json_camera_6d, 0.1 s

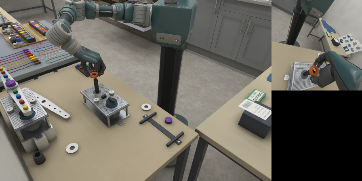R -187 -78 900, 1 80 61, 98 -12 13, 32, tips 15 22 125, 24 69 125, 7 68 125, -10 41 59, -21 41 53. Base. Camera 1458, -1 -80 -60
{"arm": {"position": [-0.187, -0.078, 0.900], "rotation": [-0.178, -0.595, 0.784, 0.984, -0.117, 0.134], "gripper": 0.032, "thumb": [0.015, 0.022, 0.125], "index": [0.024, 0.069, 0.125], "middle": [0.007, 0.068, 0.125], "ring": [-0.010, 0.041, 0.059], "little": [-0.021, 0.041, 0.053]}, "base": [0.000, 0.000, 0.000]}

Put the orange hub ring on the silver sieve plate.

{"arm": {"position": [-0.185, -0.073, 0.902], "rotation": [-0.178, -0.591, 0.787, 0.984, -0.103, 0.145], "gripper": 0.017, "thumb": [0.016, 0.029, 0.123], "index": [0.023, 0.065, 0.125], "middle": [0.006, 0.065, 0.124], "ring": [-0.010, 0.041, 0.059], "little": [-0.021, 0.041, 0.053]}, "base": [0.000, 0.000, 0.000]}
